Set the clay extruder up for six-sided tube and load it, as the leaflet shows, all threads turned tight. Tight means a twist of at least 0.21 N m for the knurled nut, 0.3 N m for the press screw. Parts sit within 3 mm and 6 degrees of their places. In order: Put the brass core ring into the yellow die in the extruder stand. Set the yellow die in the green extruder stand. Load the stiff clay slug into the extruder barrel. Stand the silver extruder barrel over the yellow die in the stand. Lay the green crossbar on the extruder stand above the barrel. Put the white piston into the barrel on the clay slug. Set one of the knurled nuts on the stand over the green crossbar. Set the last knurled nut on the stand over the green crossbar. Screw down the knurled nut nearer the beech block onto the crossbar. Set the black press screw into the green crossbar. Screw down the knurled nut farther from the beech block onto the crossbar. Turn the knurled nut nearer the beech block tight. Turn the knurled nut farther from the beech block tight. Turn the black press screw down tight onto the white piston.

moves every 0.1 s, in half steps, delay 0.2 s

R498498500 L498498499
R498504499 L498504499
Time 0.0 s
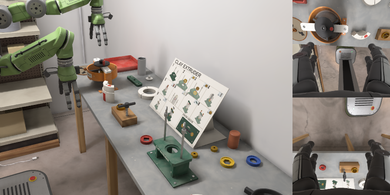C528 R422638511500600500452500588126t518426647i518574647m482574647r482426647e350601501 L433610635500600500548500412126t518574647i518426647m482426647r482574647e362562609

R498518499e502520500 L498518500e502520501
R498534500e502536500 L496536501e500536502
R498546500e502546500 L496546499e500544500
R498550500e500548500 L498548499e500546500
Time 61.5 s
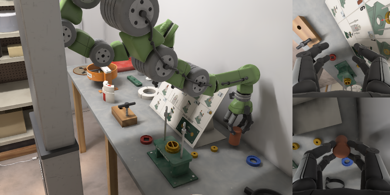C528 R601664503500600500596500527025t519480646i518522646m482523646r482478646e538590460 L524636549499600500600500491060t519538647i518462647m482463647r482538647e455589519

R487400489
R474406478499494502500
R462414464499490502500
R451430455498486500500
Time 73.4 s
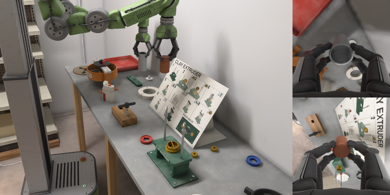C528 R523605554500600500599500516026t519480647i518522647m482523646r482479647e449564551 L495648689500600500598500480041t519528646i518471646m482472646r482528646e422587662

R496496501 L511464408498474500500
L511464408498476500500
L510466411498476500500
L509470413498476500500
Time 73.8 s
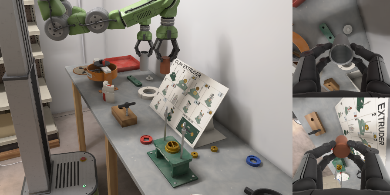C528 R524605553500600500599500516026t519480647i518522647m482523646r482479647e449564549 L498640669500600500600500499041t519528646i518471646m482472646r482528646e422587654

L507476430500482500500
L504482451500488500500
L502488475498492500500
L499494494
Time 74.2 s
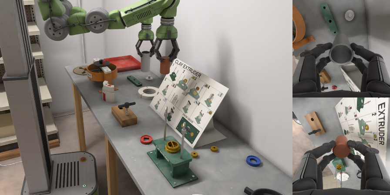C528 R524605553500600500599500516026t519480647i518522647m482523646r482479647e449564550 L500634652500600500599500515041t519528646i518471646m482472646r482528646e424586647

L496498501
hold
hold
hold
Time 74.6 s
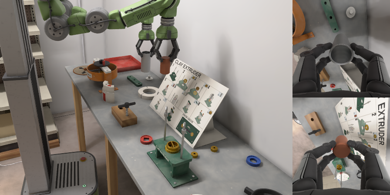C528 R524605553500600500599500516026t519480647i518522647m482523646r482479647e449564550 L500634650500600500598501517041t519528646i518471646m482472646r482528646e424585646

R496496499
hold
R494496501
hold
R496496501
hold
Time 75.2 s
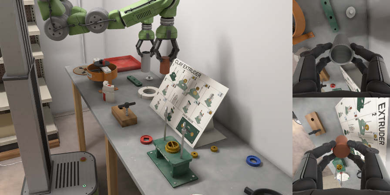C528 R523605553500600500599500516026t519480647i518522647m482523646r482479647e449564549 L500634650500600500599501517041t519528646i518471646m482472646r482528646e424586646

B499497499
B497489496
B494478493
B491468489
B488459486
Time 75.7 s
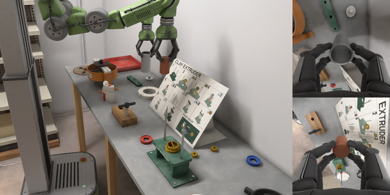C528 R523605551500600499599500516026t519480647i518522647m482523646r482479647e448564547 L501634648500600499599501517041t519528646i518471646m482472646r482528646e425586644

B486451483
B484447482
B484445481
B484446481
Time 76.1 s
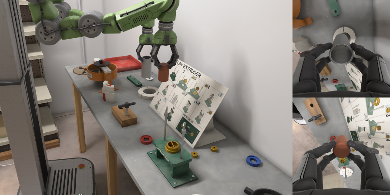C528 R520605526500600500599500512026t519480647i518522647m482523646r482479647e446564526 L502634624500600499599501513041t519528646i518471646m482472646r482528646e426586623

B485449482
B486454484
B488460486
B491469489
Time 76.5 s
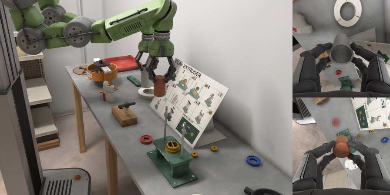C528 R515605492500600500600500506026t519480647i518522647m482523646r482479647e440564497 L502634591499600500600501507041t519528646i518471646m482472646r482528646e426586596

Lt499483495i501525492m501524492r501476492 B495480493
B498491497
B502494498
B507487495
